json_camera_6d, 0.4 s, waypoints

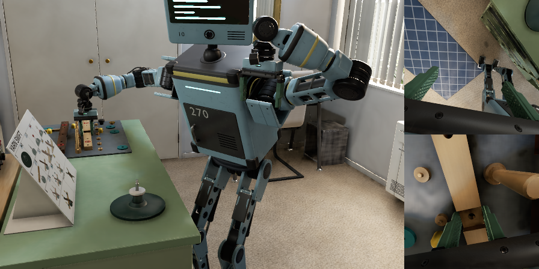R -572 -7 1983, -2 95 32, -96 7 -28, 36. L 174 -104 1198, -2 95 32, -78 -21 59, 110. Base. Camera 643, 1 -95 -31
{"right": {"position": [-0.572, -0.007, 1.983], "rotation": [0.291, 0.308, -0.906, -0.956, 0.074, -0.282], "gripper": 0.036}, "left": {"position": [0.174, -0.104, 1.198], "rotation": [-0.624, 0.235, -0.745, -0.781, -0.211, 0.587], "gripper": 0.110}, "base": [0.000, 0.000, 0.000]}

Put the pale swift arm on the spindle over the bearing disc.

{"right": {"position": [-0.568, -0.102, 1.946], "rotation": [0.292, 0.308, -0.906, -0.956, 0.075, -0.283], "gripper": 0.024}, "left": {"position": [0.174, -0.104, 1.198], "rotation": [-0.624, 0.235, -0.745, -0.781, -0.211, 0.587], "gripper": 0.110}, "base": [0.000, 0.000, 0.000]}
